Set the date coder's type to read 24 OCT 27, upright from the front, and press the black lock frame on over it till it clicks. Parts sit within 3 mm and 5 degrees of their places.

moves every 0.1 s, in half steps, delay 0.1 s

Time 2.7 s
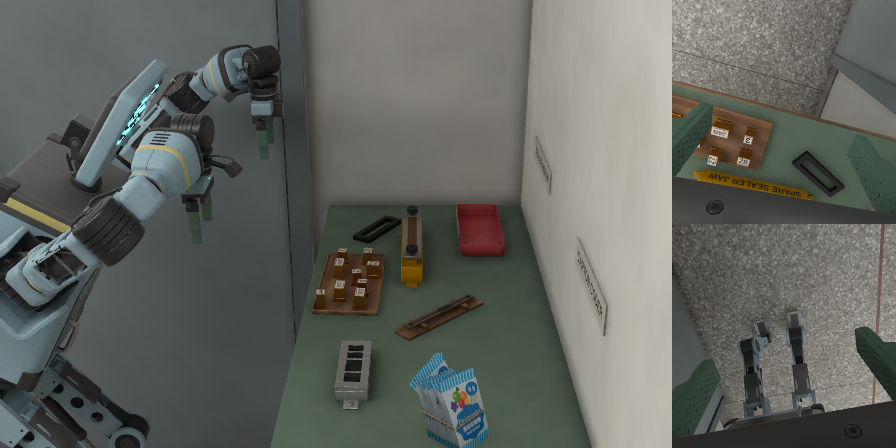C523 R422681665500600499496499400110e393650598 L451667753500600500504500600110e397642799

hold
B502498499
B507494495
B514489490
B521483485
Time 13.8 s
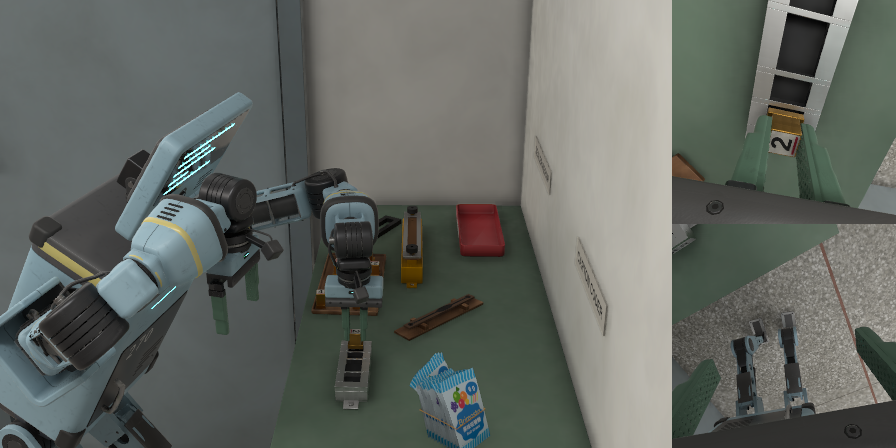C523 R450681574500600499468500405110e404652519 L501726627499600500400499509021e489676702

L500510500
L502508499
L500510500
L500510500
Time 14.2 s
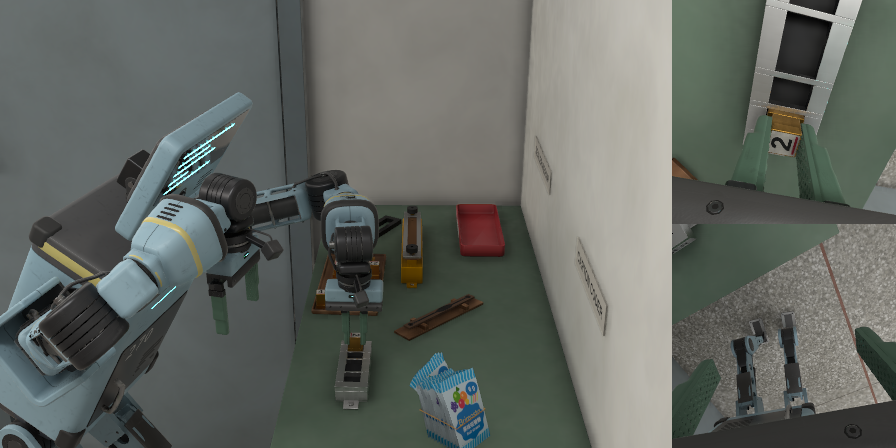C523 R450681574500600499468500405110e404652519 L501728627499600500400499509021e489677702

L500510500
L500506500
L500506500
hold
hold
L500500500
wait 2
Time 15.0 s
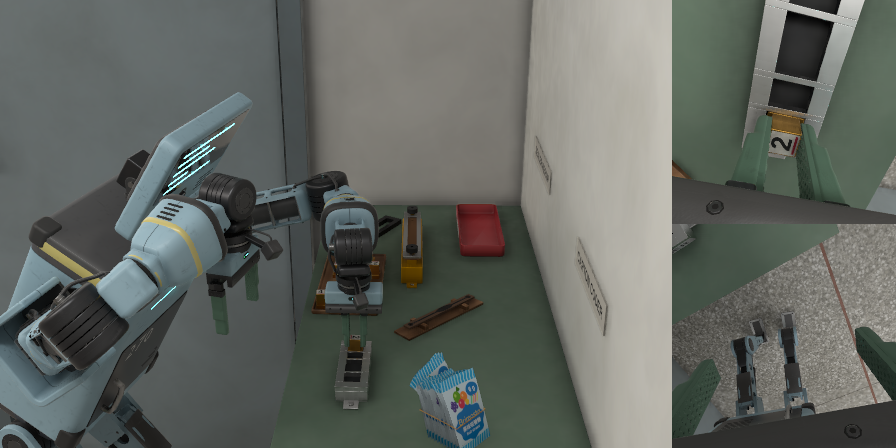C523 R450681574500600499468499405110e404652519 L501729627500600500400499509021e489678703

hold
L500500500500500500513
hold
hold
hold
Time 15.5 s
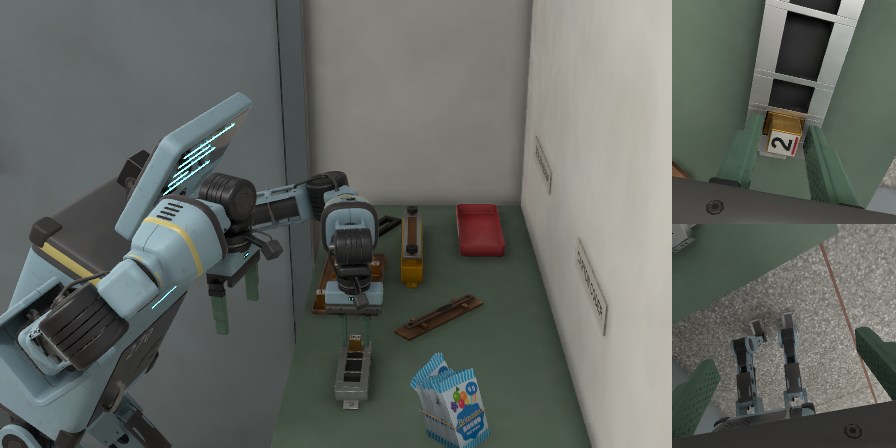C523 R450681574500600499468500405110e404652519 L501729627499600500400499509034e489678703

L500496500
L499480503500498500500
L497466509500490500500
L490466533500472500500
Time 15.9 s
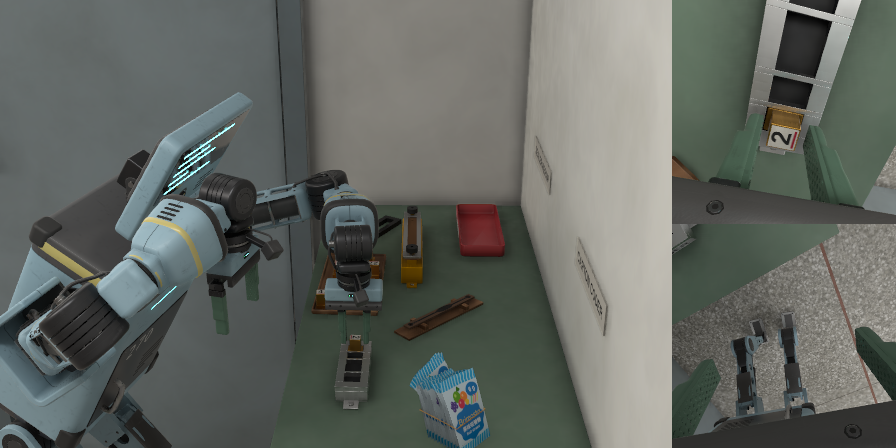C523 R450681574500600499468500405110e404652519 L501727627499600500400499507034e489677703

L480478561500452500500
L473490589500430500500
L466500608500414500500
L462504616500406500500e465496617
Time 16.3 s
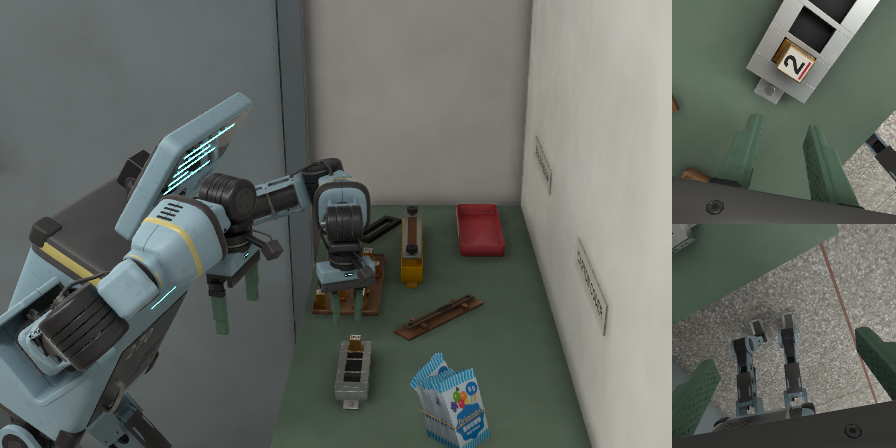C523 R450681574500600499468500405110e404652519 L496723642500600500406500466034e487674715

L462506616501404502500e455496614
L462506616501406502500
L462506616501408502500
L465504611501410502500
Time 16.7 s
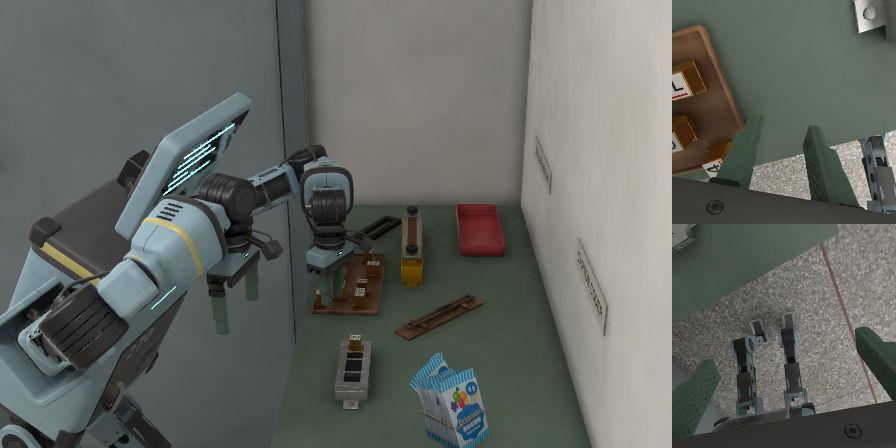C523 R450681574500600499468500405110e404652519 L488724667500600499450499413034e478674740

L469504597503422501500
L478504566502446499500
L489504537502468499500
L497502516
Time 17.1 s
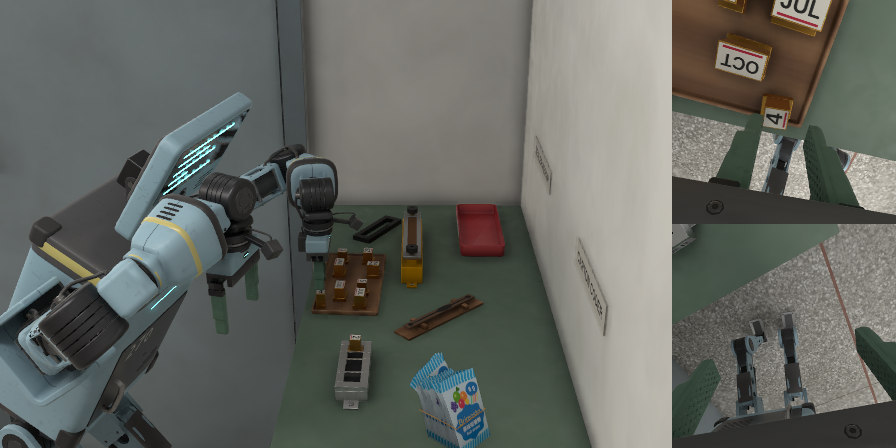C523 R450681574500600499468500405110e404652519 L482724685500600500497500400034e465679758

hold
hold
L500508500
L498518501
L498532501
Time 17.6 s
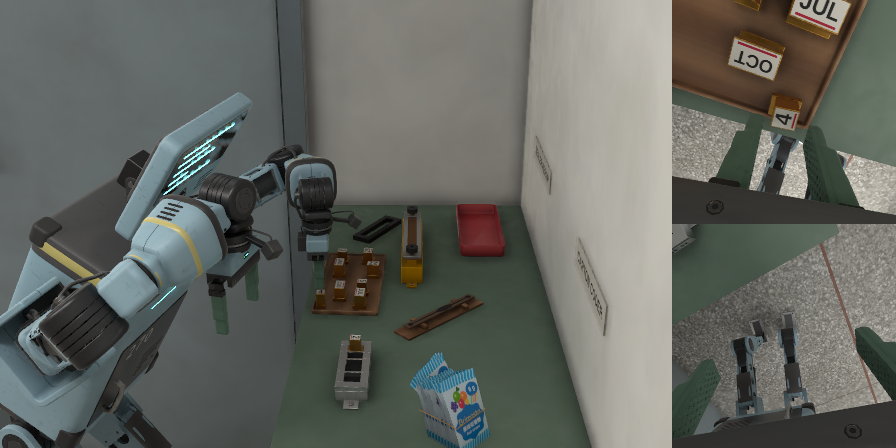C523 R450681574500600499468500405110e404652519 L482725686500600500500500400034e463680760

L500540500e499508503
L500536500e499506503
L502524499
L500512500
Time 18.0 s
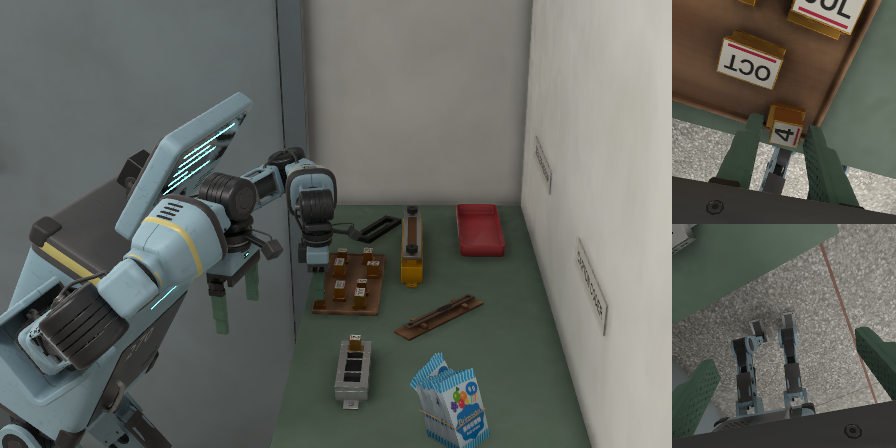C523 R450681574500600499468499405110e404652519 L482732686500600500500500400034e463682760

hold
hold
L500500500500500500466
hold
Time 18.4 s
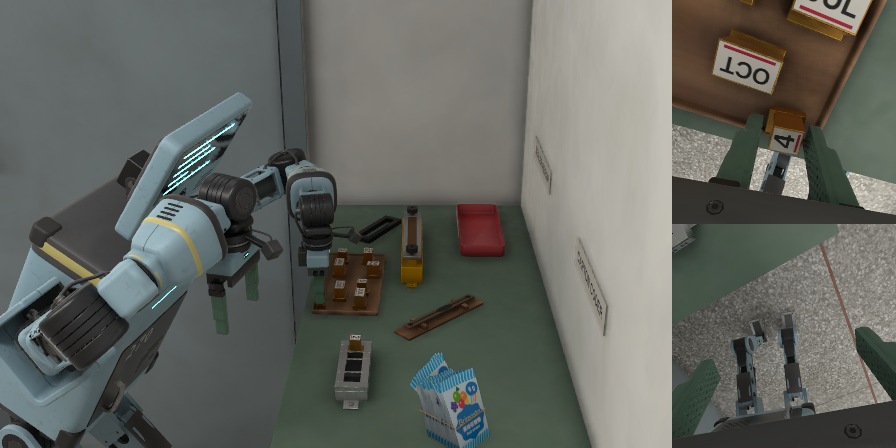C523 R450681574500600499468500405110e404652519 L482734686500600500500500400033e463683760

hold
hold
L500496500
L500478500
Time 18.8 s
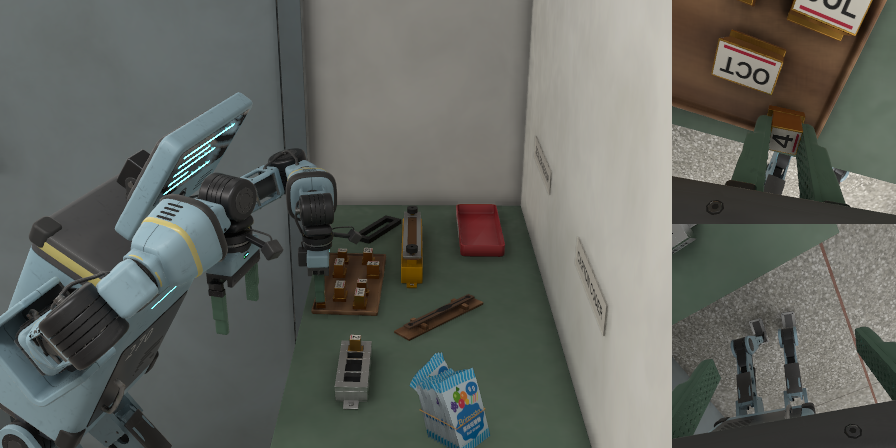C523 R450681574500600499468500405110e404652519 L482734686500600500500500400021e463683760

L501456497500502500500
L503434484500512500500
L508424468500524500500
L517444437501544502500e544460441
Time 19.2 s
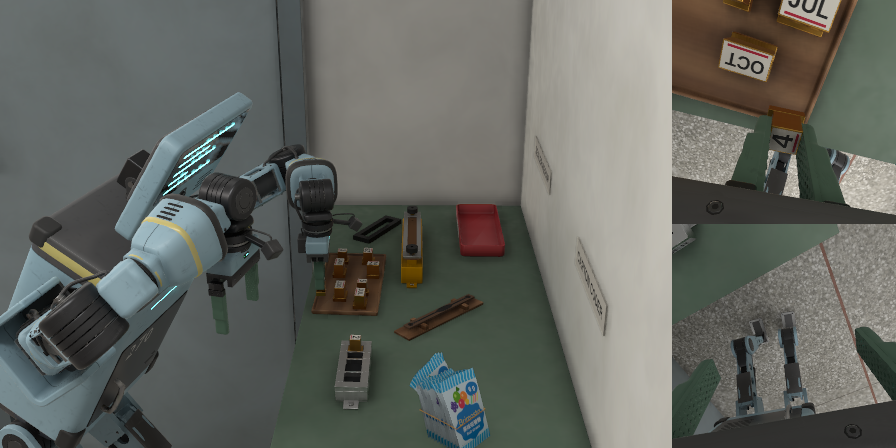C523 R450681574500600499468499405110e404652519 L482723684500600500494500400021e464680759

L526476412501564502500e557460416
L530494393500576500500
L533498388499582498500
L532500386498584501500
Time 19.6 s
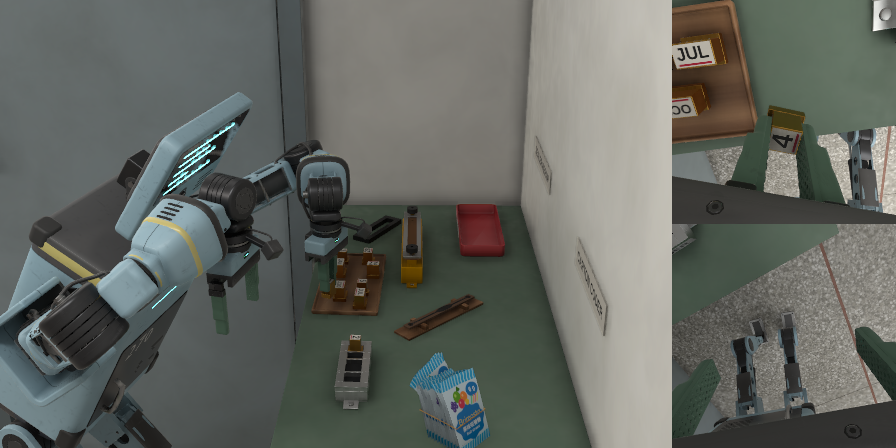C523 R450681574500600499468499405110e404652519 L488718664499600501448500415021e475672742

L532502386498584501500
L534502386499584498500e535498388
L534500386499582498500e525500391
L532500393497578499500e517504393
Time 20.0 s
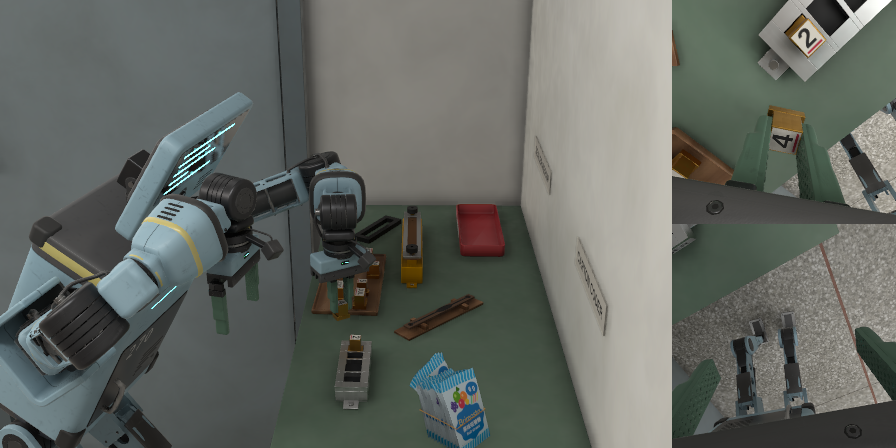C523 R450681574500600499468499405110e404652519 L495718640499600501408500462021e485671718

L528506405497570499500e510508404
L520520432499550498500
L515532461499530498500
L508534485
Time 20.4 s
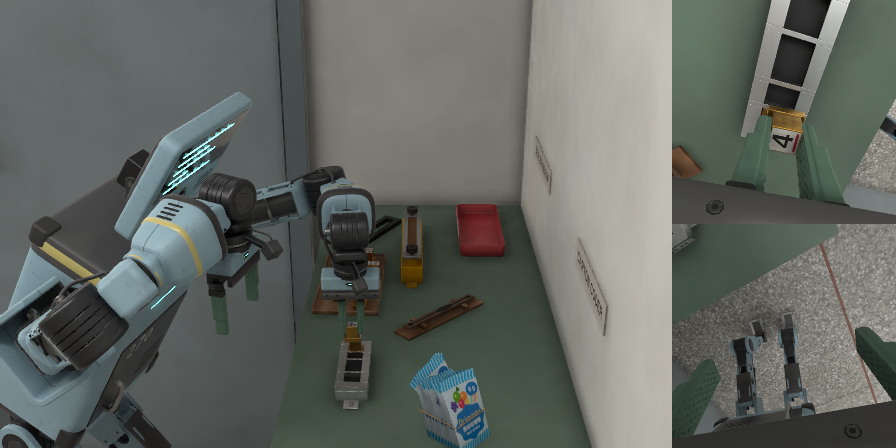C523 R450681573500600499468500405110e404652519 L500720622500600501400500505021e488673698

L503526497500504500500
L500516500
hold
hold
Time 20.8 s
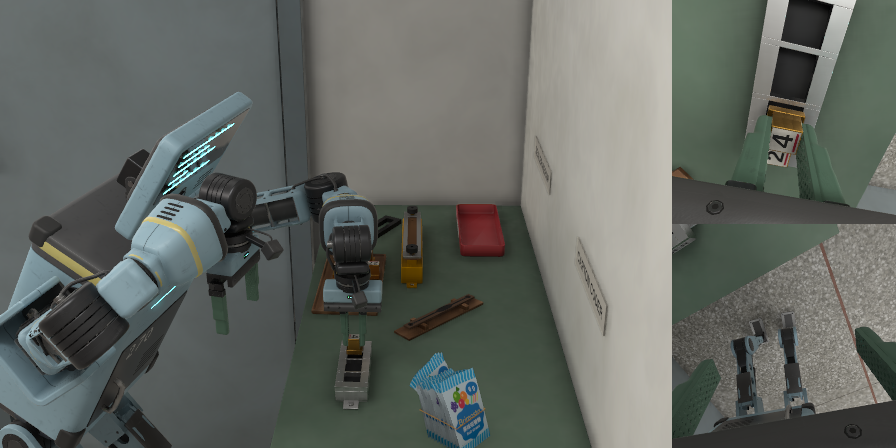C523 R450681574500600499468499405110e404652519 L500725621500600501400500509021e489676696

hold
L500500500
L502506499
L502510499
L500512500498500501500
L500510500
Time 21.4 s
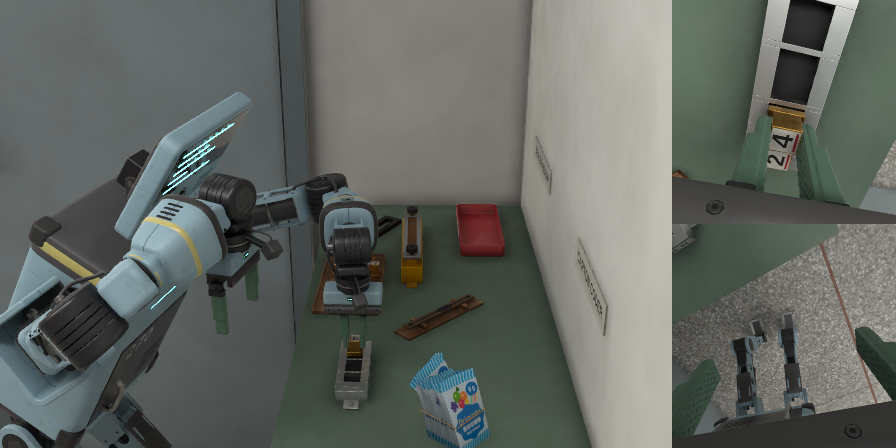C523 R450681574500600499468500405110e404652519 L501726621500600501400500509021e489677696

L500510500
L500512500
L500512500
L500508500
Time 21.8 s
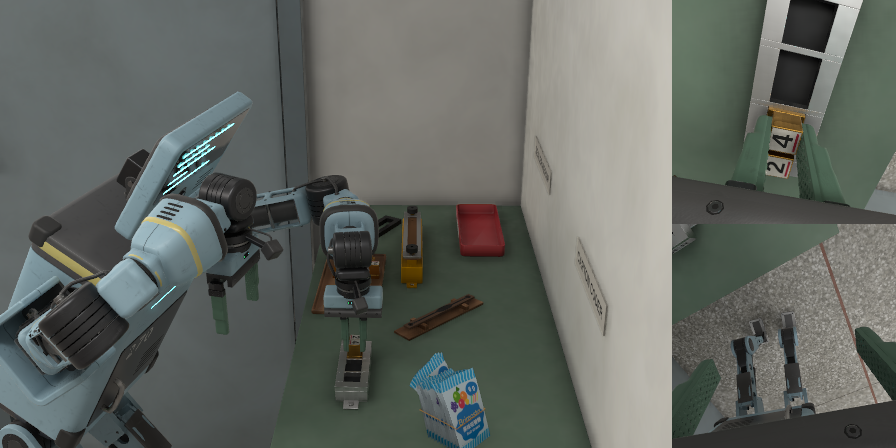C523 R450681574500600499468500405110e404652519 L501729621500600500400500509021e489678697

L500504500
hold
hold
L500502500500500500513
hold
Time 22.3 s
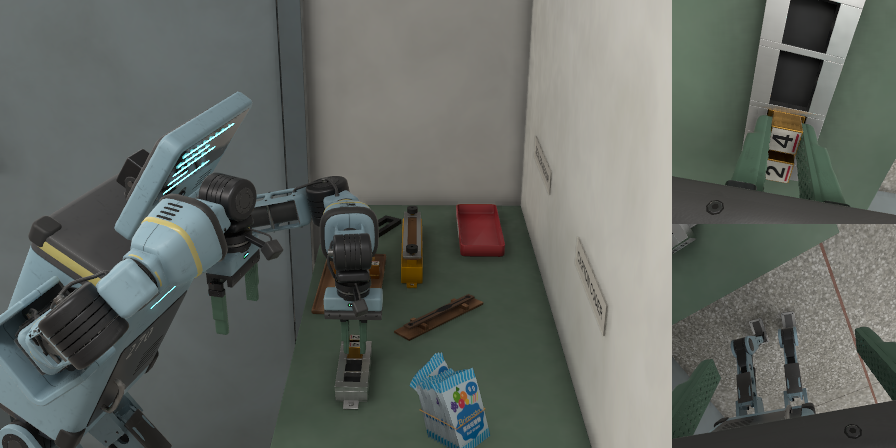C523 R450681574500600499468500405110e404652519 L501730621500600500400500509021e489679697

hold
hold
L500490500500498500500
L500472500
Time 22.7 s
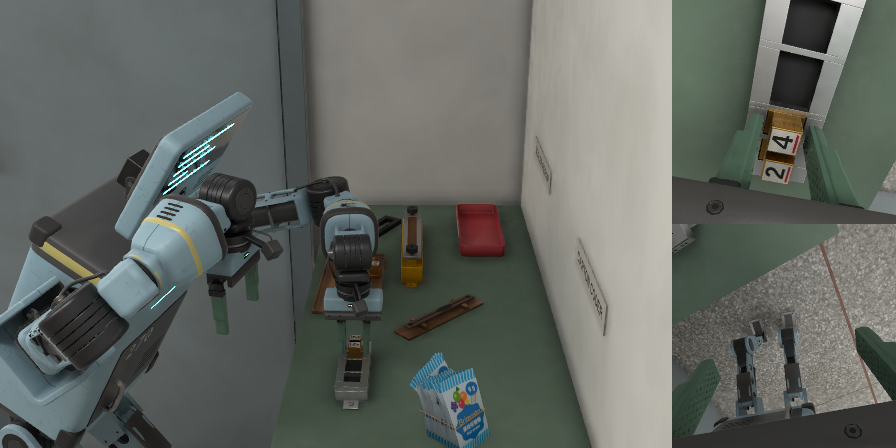C523 R450681574500600499468500405110e404652519 L501730621500600500400500509034e489679697

L499464509500488500500
L496468527500470500500
L496480546500446500500
L493492563500424500500e493484563
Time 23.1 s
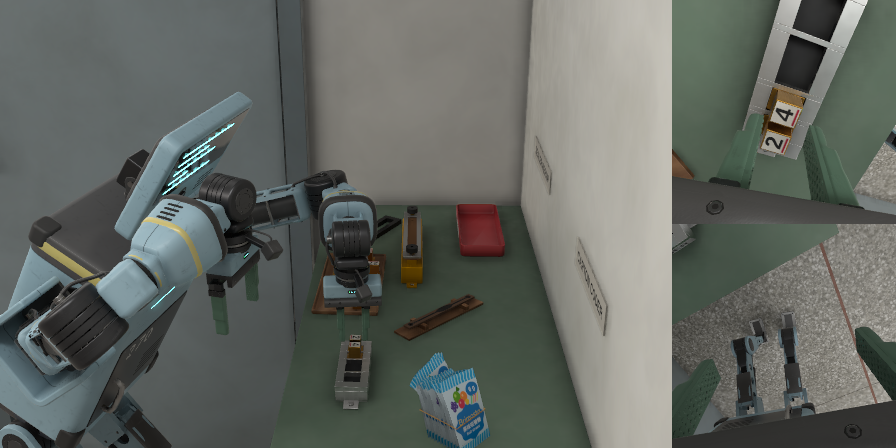C523 R450681574500600499468500405110e404652519 L500723624500600500400500493034e489676699

L493500574500410500500e490486573
L493500580500404500500e487490576
L491502581501404502500e484496579
L492502578501404502500e481498576
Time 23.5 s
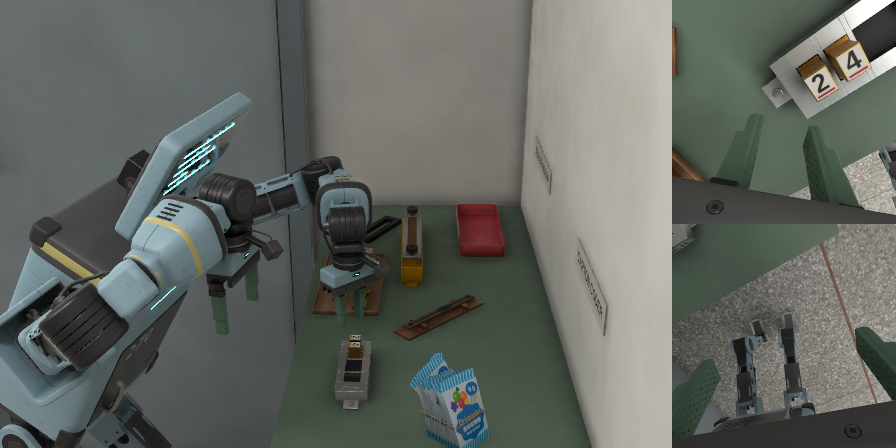C523 R450681574500600499468500405110e404652519 L499723641500600500426500432034e487673714

L492504578500404500500e476498575
L493502580500402500500e472498575
L493502580501402502500e469502573
L492502578501404502500e466504570
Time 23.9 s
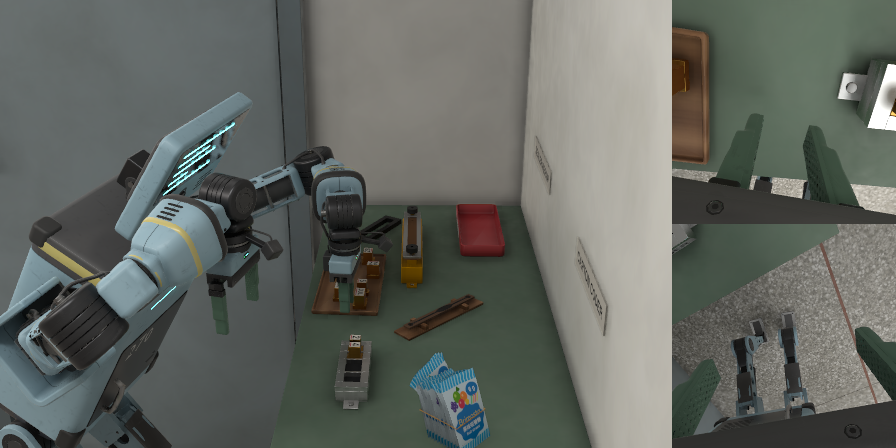C523 R450681574500600499468500405110e404652519 L497723658500600499490499401034e481673731

L492504578500404500500e462506569
L492502578500402500500e459506566
L491502581500402500500
L491502581501404502500
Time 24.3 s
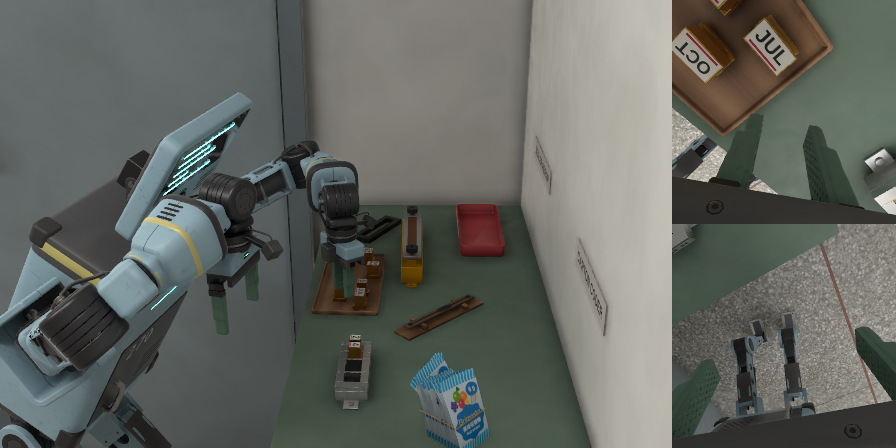C523 R450681574500600499468500405110e404652519 L495724675500600499558499419034e473674747

L493502576501408502500
L494502571503412501500
L493502557502430499500
L495502537500454500500
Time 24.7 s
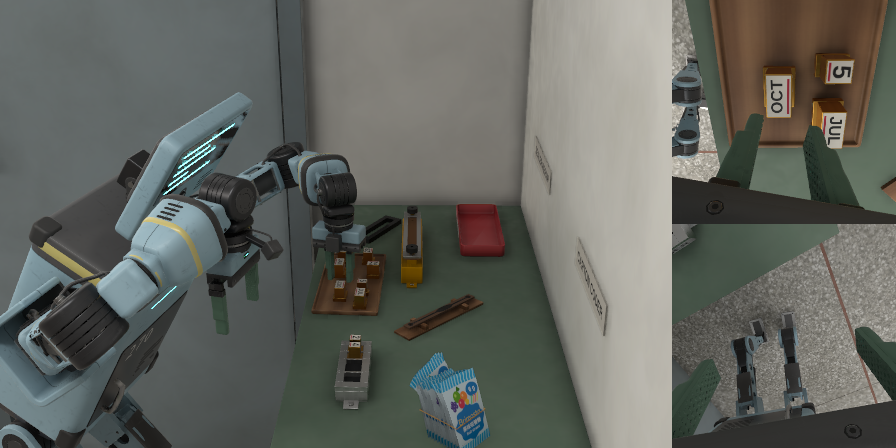C523 R450681574500600499468500405110e404652519 L493724691500600500596500473034e463679759

L497500518500476500500
L500500506
hold
hold
hold
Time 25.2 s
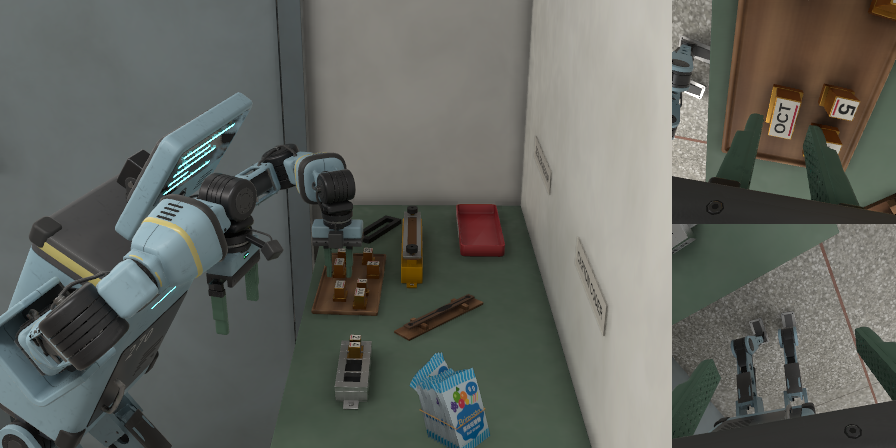C523 R450681574500600499468500405110e404652519 L493724695500600500599500488034e460681763

L500508500
L499518498
L500532500
L502540499500498500500e499506503
L500536500e497500503
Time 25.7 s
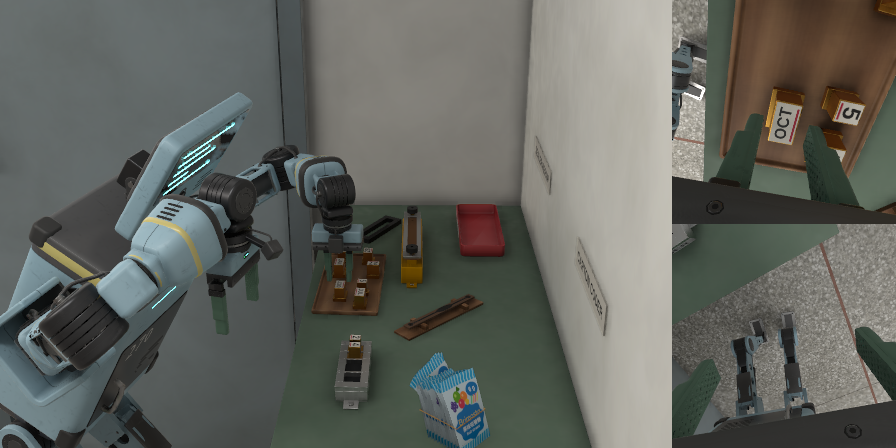C523 R450681574500600499468500405110e404652519 L493728694500600500599500488034e460682763

L500524500e500504500
L500512500
hold
hold
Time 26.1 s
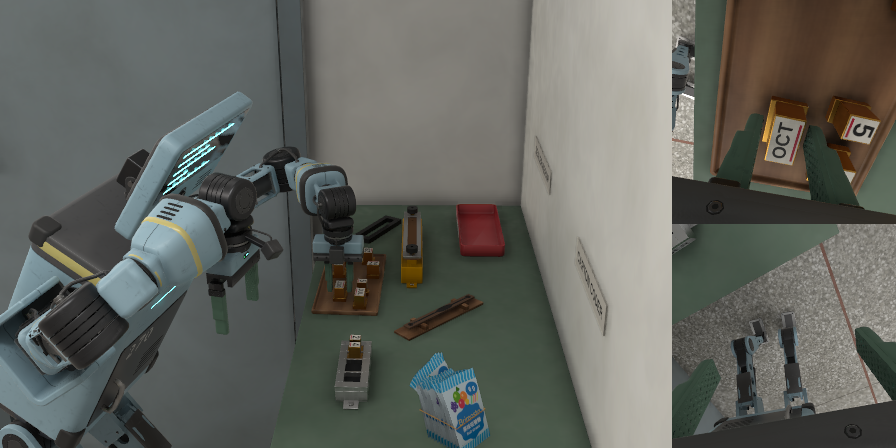C523 R450681574500600499468500405110e404652519 L493734694500600500599500489034e460683764

hold
L500500500500500500466
hold
hold
hold
